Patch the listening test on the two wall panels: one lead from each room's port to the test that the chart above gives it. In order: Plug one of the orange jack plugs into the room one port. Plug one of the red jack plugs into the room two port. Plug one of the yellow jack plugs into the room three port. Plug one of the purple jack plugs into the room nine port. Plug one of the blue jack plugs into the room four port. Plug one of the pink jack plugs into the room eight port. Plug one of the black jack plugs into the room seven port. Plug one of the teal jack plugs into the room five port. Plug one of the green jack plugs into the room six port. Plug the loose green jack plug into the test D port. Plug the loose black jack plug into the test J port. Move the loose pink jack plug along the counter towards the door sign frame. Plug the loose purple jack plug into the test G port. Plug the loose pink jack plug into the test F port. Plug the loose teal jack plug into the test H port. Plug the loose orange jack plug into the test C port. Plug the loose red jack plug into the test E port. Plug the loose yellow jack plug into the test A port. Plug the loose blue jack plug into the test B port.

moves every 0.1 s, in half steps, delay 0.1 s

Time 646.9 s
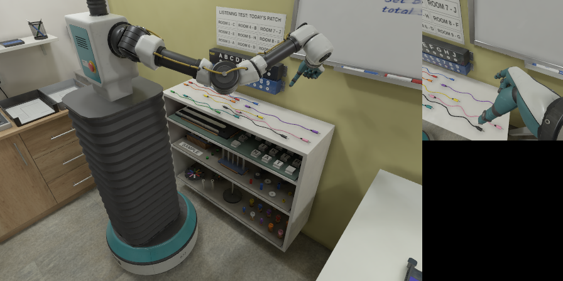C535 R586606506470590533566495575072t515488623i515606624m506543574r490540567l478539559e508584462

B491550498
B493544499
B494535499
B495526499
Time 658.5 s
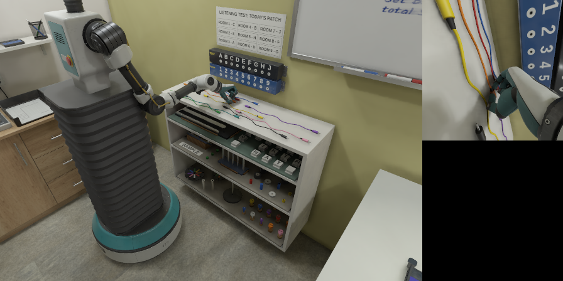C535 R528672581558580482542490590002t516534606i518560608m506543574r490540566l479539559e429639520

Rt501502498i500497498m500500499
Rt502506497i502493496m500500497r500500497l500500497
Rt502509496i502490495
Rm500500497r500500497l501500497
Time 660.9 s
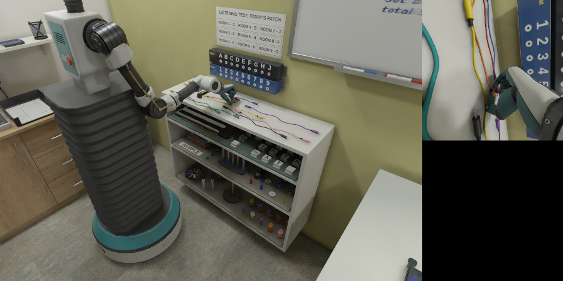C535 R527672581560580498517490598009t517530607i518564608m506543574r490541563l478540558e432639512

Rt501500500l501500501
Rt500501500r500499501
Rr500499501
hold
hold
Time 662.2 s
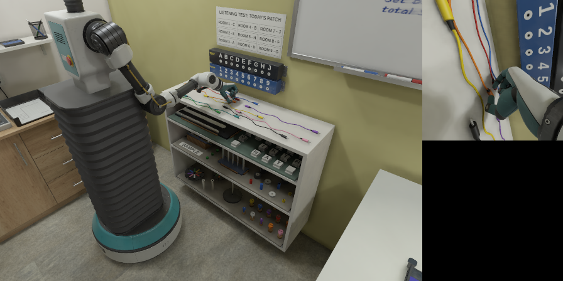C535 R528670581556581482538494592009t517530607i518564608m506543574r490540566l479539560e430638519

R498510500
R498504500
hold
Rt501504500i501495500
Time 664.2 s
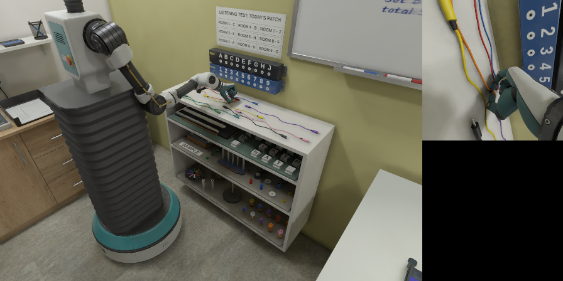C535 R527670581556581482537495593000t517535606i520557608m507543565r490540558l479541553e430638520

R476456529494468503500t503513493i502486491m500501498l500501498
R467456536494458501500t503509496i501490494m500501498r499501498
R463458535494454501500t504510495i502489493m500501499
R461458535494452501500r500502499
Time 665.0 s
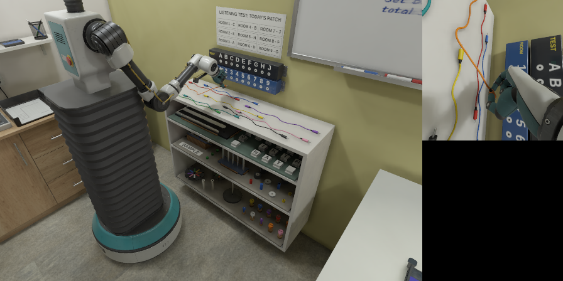C535 R513654596557581511476504597002t518534607i518556608m507545562r490543556l478542551e434636523

R463474533498452502500t502521487i504481487
R465474534498452502500
R469476532498456500500
R472478528500462500500
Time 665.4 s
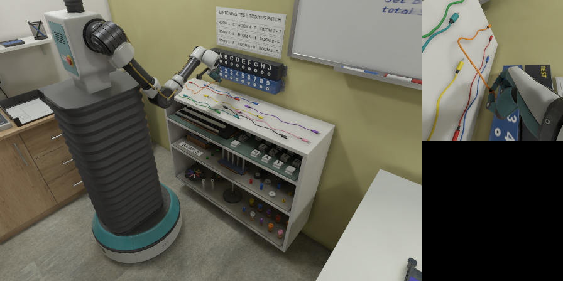C535 R506649604550582529443506582001t518534607i519556609m506545562r490543556l478542551e439633526

R476482525500468500500
R485488520500474500500t502519488i504483488
R492492515502482500500t501515491i502486491r500500499
R497498510t501510494i502490494m500500499
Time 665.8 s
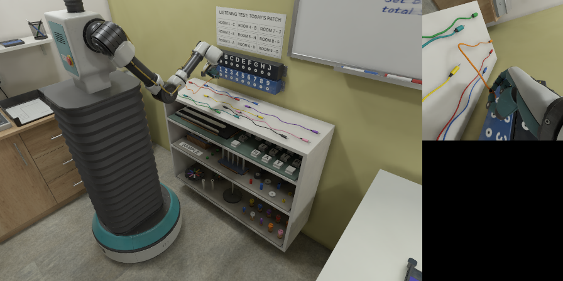C535 R502646610543581539427506568002t518534607i518556609m507545562r490543556l478542551e443629530

R499500508500496502500
R499500504m500500501
R498498502500500500500m500500501
hold
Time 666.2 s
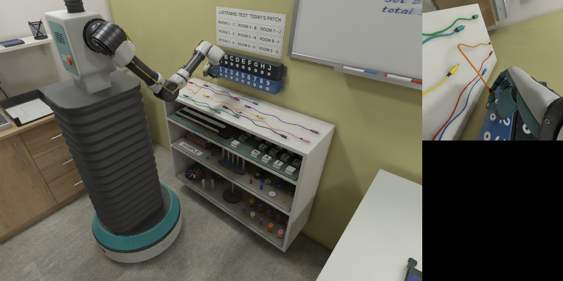C535 R502647611540582541424505565002t518534607i519556609m507545562r490543555l478542550e444628532

hold
hold
R498496500
hold
R500494498
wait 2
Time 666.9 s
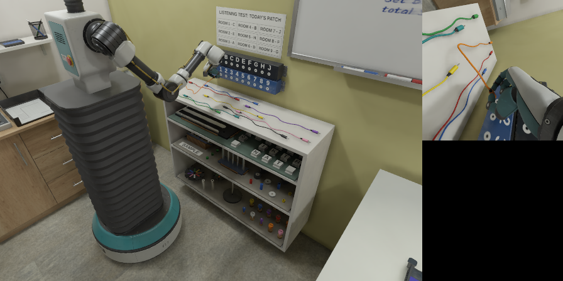C535 R502647611541582541425505566002t518534607i519556609m506545563r490543555l478542550e444628532

hold
R501498506498498500500
R507498511496496501500
R506498513494494503500
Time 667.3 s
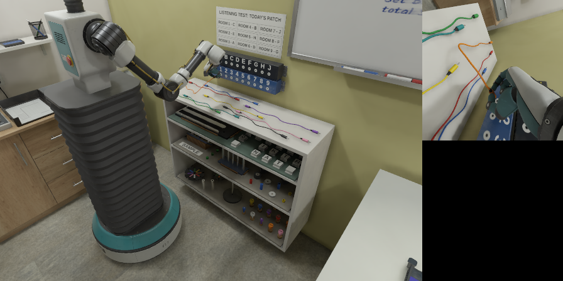C535 R503647612540582541424505565002t518534607i519556609m506545563r490543555l478542550e445627532

R505498511495494503500
R505498509
R505496507
R503496506
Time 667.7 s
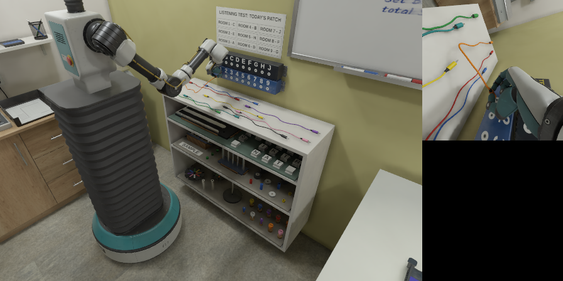C535 R505647614537584540422505562002t518534607i519556609m506545563r490543555l478542550e448624536

R503496506
R501496506
R499496504
hold
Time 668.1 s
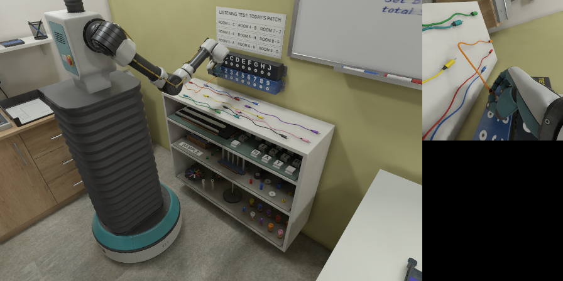C535 R506647615537584540422505562002t518534607i519556609m506545563r490543555l478542550e448622537

hold
hold
R498496500502504498500t500512493i502489493
R498496500503506496500i502488493
R498496500505504495500t501513493
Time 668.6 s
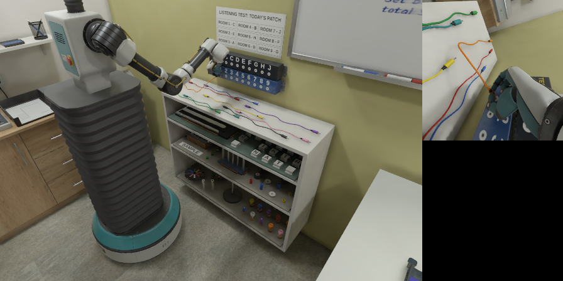C535 R506647616538584540423505563002t517534607i519556609m506545563r490543555l478542550e448622537

R498496500505500495500
R498496500505500497500
R498496502505500497500
R498496502505498495500
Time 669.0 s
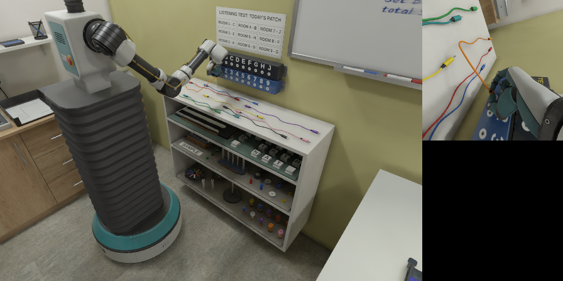C535 R506647615541581542424505565001t516535606i522556609m506545563r490543555l478542550e447624535

R498496502505498495500
R499496504
R501496504t503514492i500486490
R503496506t503517490i500484488
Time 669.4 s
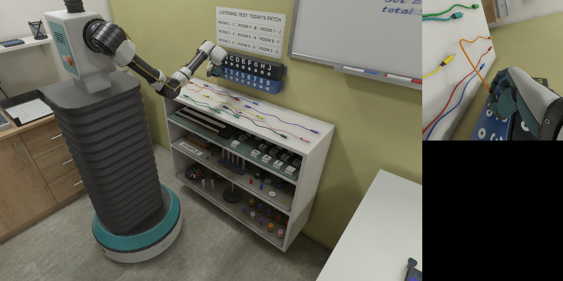C535 R507647616543579544424506564001t516535606i522556609m506545563r490543555l478542550e446625534

R503496508t504519488i502482486
R503494506t503521487i503480485
Rt503524484i504478482
Rt503525483i505477481
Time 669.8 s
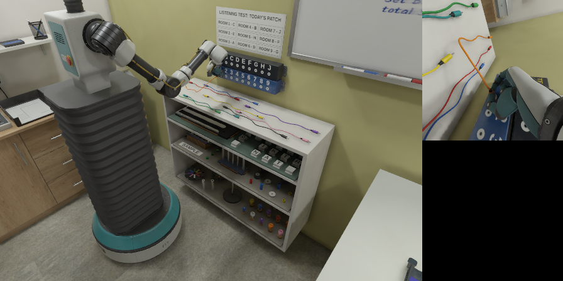C535 R507647617543579545423506564001t518534606i519556609m506545563r490543555l478542550e447624535

hold
hold
R500496500t503519488i504482487
R498496498t501507496i501493496
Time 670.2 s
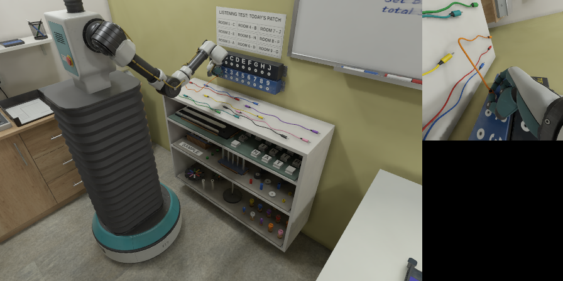C535 R507647617543579545423506564001t518534607i519556609m506545563r490543555l478542550e447624535

Rt500499500i500501500
Rt500497500i500503500
Rt500495501i500504500
R496496497t500497500
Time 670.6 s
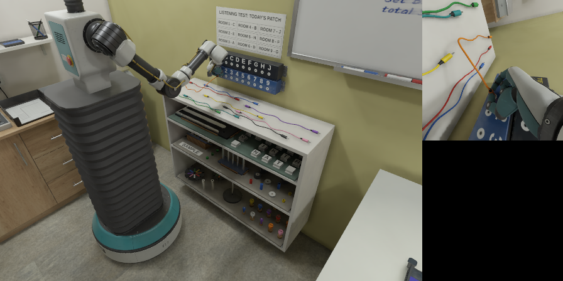C535 R507647617543578545423506564003t518533607i519558609m506545563r490543555l478542550e447624535

R493500495497500504500t500500499i500504500m500500501r500499501l500500501
R489502492495502505500t500506499i500494499m500498512r500497511l501497509
R487504490495502503500t500505500i500494499
R487504490t500504500i501494499
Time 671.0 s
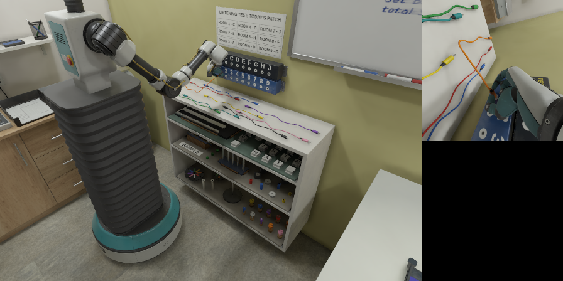C535 R507647615542580543424505564005t518532606i518560609m507544566r490541559l478540553e447625535

R491502493t500498500i500499499
Rt500501498i500497498m500500499r500500499
R498496502t500505497i501494497m500500497r500500497l500500498
Rt501507496i502493496m500500497l501500497
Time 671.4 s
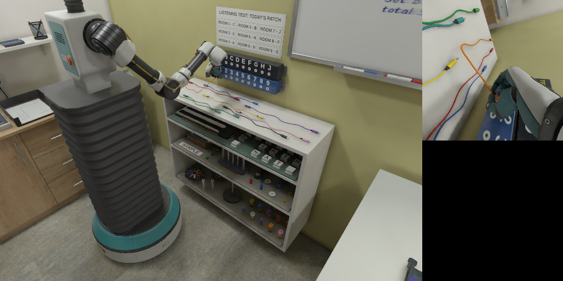C535 R505649614541581542424505565000t518534606i519555608m507543574r490540566l479539559e446626534

R499494504t500507498i501493497m500500497r500500497
R503494506m500500497r500500497l501501497
R505494509m500500497r500500497
R507494511t501506498m500500497r500500497l500500498
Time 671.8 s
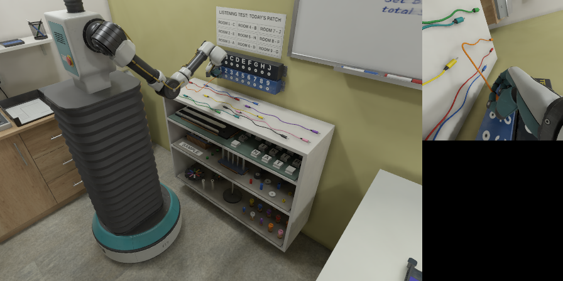C535 R505648614541581542424505565000t518537605i519553607m507543570r490540562l479539556e446625534

R508494513m500500497r500500497l500500498
R510494516i501493497m500500497l500500498
R512492516
R512492518m500501498r500501498l500501499
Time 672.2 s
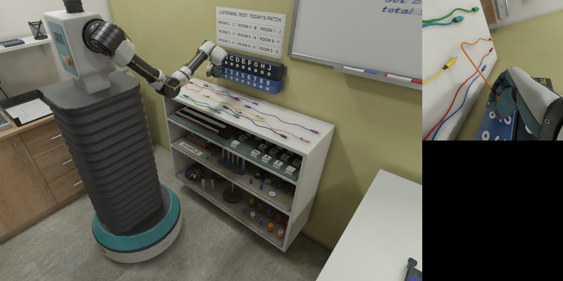C535 R506649615541581542424505564000t518537604i519553607m507543566r490540558l479540553e447624535

hold
hold
Rm500501498r499501499l500501499
hold
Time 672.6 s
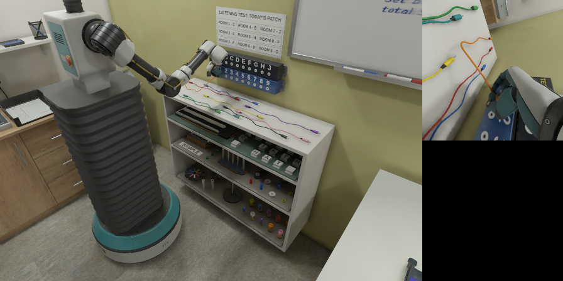C535 R506648616541581542424505564000t519537604i519553607m507545563r490541557l479541552e447624536

R503492505
R498492498r500501500
R496494497t500504499i501497498m500499503r500500501l500500501
Rt500498501i500504499m500498507r500499505l501499503
Rt499495501i499509500m499500508r500497506l500499505
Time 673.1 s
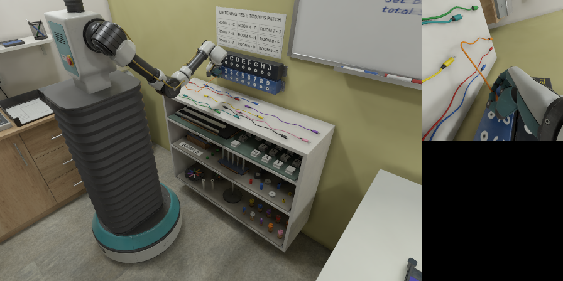C535 R506648616541581542424505565000t518537605i519553608m507545563r490542556l478541551e446625535

Rt499494501i498509500m499501507r500499507l500499504
Ri499506501m500500506r500500505
R496494497t500499500i500502500l500500502
R493478493
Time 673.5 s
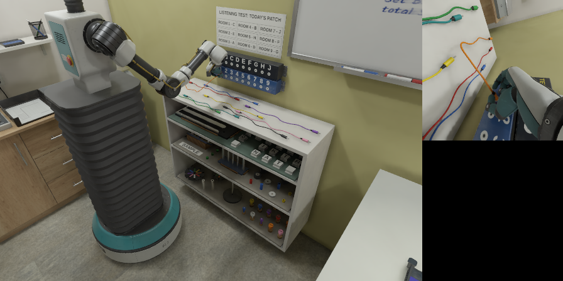C535 R506648616541581542424505565007t517531606i518563608m506544573r490540564l478540556e446625535

R488462484500502500500r500500501l500500502
R491464466498514500500
R497476449496530499500t500493500i499506500
R511488437496546499500t499489502i498510500l501499501
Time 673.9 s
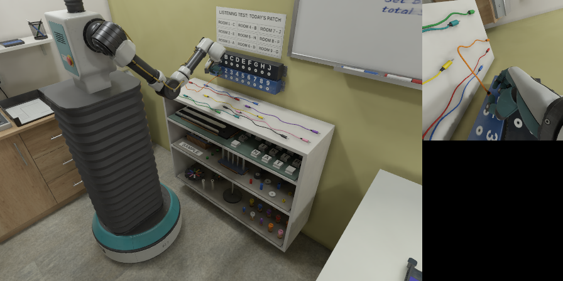C535 R505643612543581540427506568007t517531606i518563608m506543575r490540566l478540559e445626533

R523496433498556502500t499490502
R533504436498560502500t499495500
R538508445496558499500
R539516451496560501500i500501500
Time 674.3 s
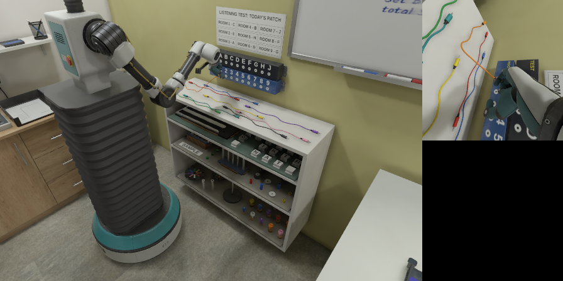C535 R510642597554582519458507590023t516520608i517573608m506544575r490540566l479539559e441632525

R538524457496560501500
R538532461498560500500
R533536464498560498500
R529540468499560496500
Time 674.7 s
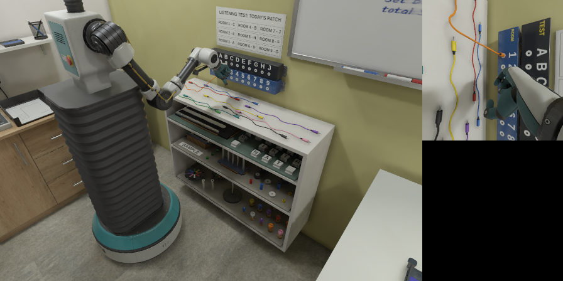C535 R519647586556583492501509600023t516520607i516574608m506544575r490540566l479539559e437635523

R526544473501560494500
R525546483505556493500
R523544497507550491500
R520536513510542489500
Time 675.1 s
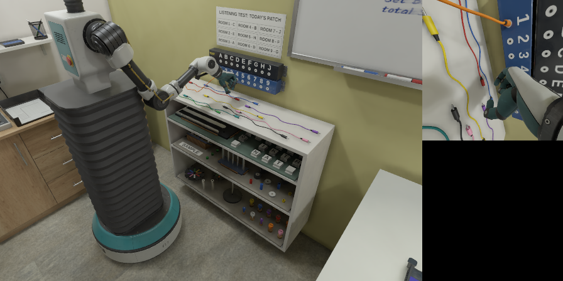C535 R526657579550581470544507590023t516520607i516574608m506544575r490540566l479539559e433635526

R519528525512532489500
R514522528509520491500
R509520523507510495500
R506514513505504497500
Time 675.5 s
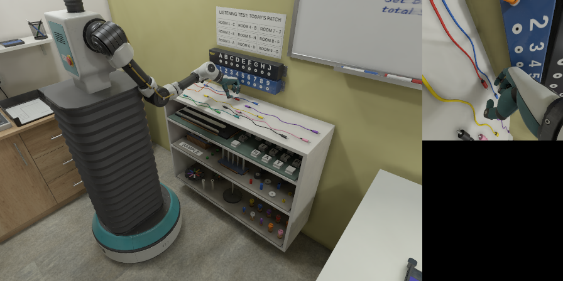C535 R530664583547581464565497576023t516520607i516574608m506544575r490540566l479539559e433633532

R501508504
R500502502
hold
hold
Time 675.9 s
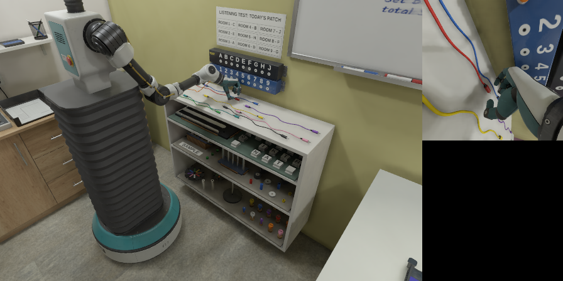C535 R531667584547581464566495575023t516520607i516574608m506544575r490540566l479539559e433632533

hold
R498508502
R499518504498500500500
R499520504
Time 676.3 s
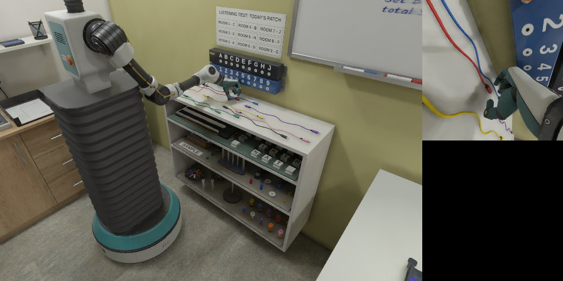C535 R532669585547581464566495575023t516520607i516574608m506544575r490540566l479539559e433632533

R498516502
R496510499
R498504500
R498502500
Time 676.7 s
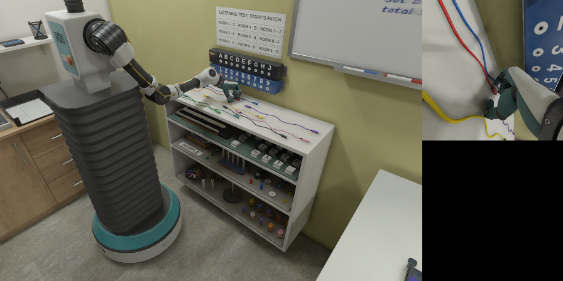C535 R532672585547580464566495575023t516520606i516574608m506544575r490540566l479539559e434632533

Rt501500500
hold
Rt502505500i501495500
hold
Ri501495500
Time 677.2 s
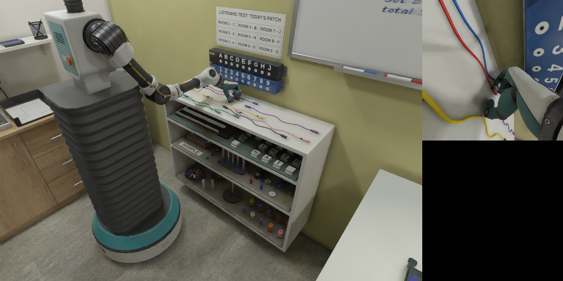C535 R532672585547580464566495575020t516522606i517571608m506544575r490540566l479539559e434632534

Ri500495500
Ri500495500
Rt501502500i500495500
Rt502503501i501495500
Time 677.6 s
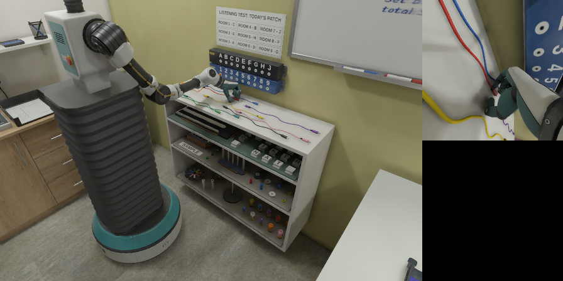C535 R532672585547580464566495575014t516525606i518565608m506544575r490540566l479539559e434632534

Rt502504501i501495500
Rt502504500i501495500
Rt501504500i500495500
Rt501504500i500495500
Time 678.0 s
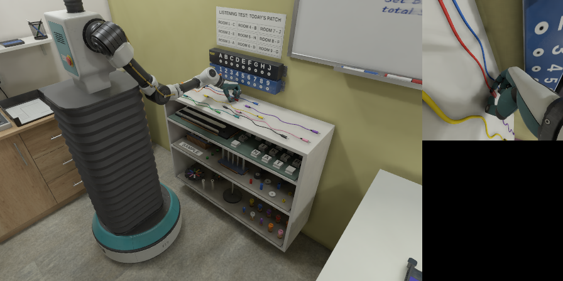C535 R532672585547580464566495575007t517529606i519559608m506544575r490540566l479539559e434632534

Rt501504500i501495500
Rt501504500i501495500
Rt501501499i500499499
Rt501504498i501496497m500500497r500501498l500500498
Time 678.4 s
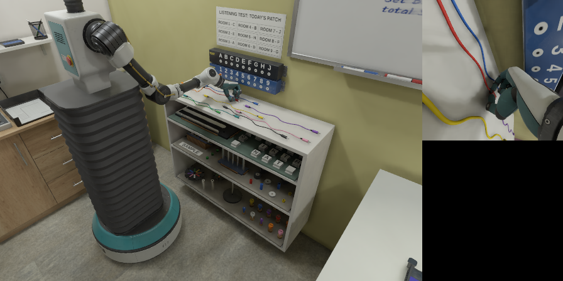C535 R532672586547580464566495575002t517532607i519555608m507544575r490540566l479539559e434632534

Rt501508496i501493495r500500497
Ri501491495m500500497r500500497l501500497
Rm500500497r500500497
Ri502491495m500500497r500500497l501501498
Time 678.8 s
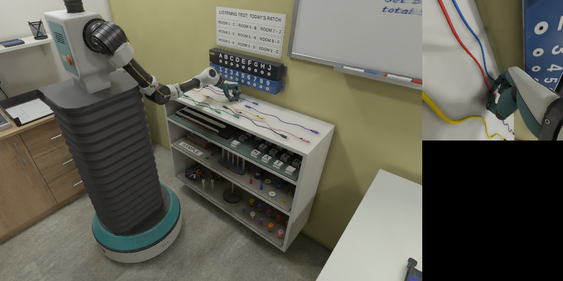C535 R532672585547580464566495575001t517534606i518556608m507544571r490540563l479539557e434632534

Rm500500497r500500497l501501498
hold
R494500497t501509495i502489493m500500497r500500497l500500498
R489484490t502515491i503483489m500500497l500500498
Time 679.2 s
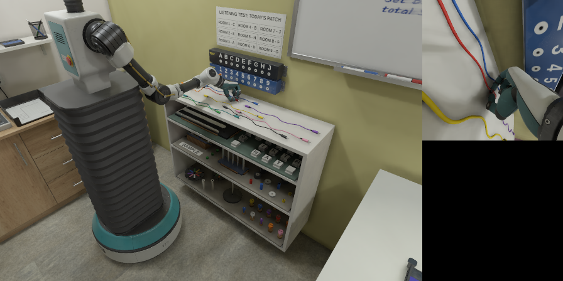C535 R532672585547580464566495575001t517534606i519556608m507544568r490540560l479540554e434632534

R482466481500496502500t503517489i504482487m500500497r500501498l500500498
R482460483499484504500t502517490i504481488m500500497r500501498l500501498
R482470487497472508500t501513493i503485492
R482474496495462509500t500509495i502489494m500501498r500501498
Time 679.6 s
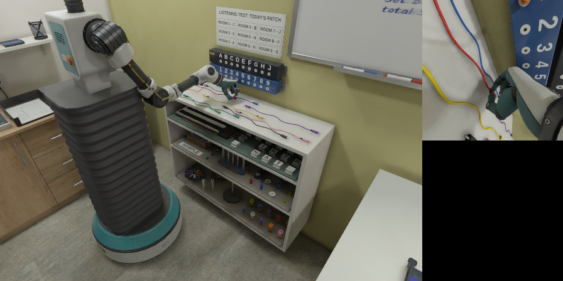C535 R529667583548581467560497580001t518534607i519556608m507544564r490541557l479541552e432634530

R484474502497454510500l500501499
R485472506499452508500t501510494i503489493r499501499
R483472508499452508500t501512493i503487492r499502500
R483470510499450504500t501514491i503485490
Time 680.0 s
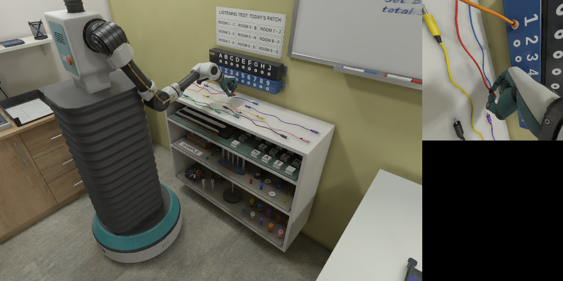C535 R526662584551584482530502595002t518533607i518556609m507545562r490542556l478542550e434636524

R482466512502450502500t502516490i504483489r500501500
R482464512502450502500t502518488i504482487
R484462514502452500500t502520487i504480485
R481462518504452501500
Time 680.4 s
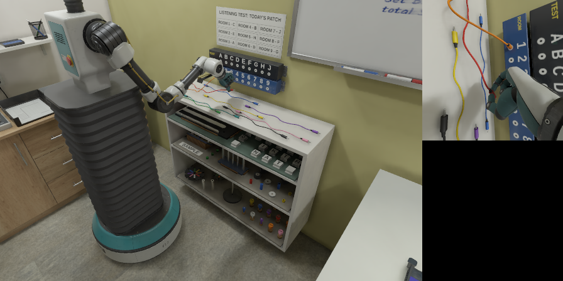C535 R523655587553585502493502600002t518533607i519555609m507545562r490543556l478542550e440635518

R479464519504450501500
R479466521504450499500
R476470525506452499500
R472476528508454501500
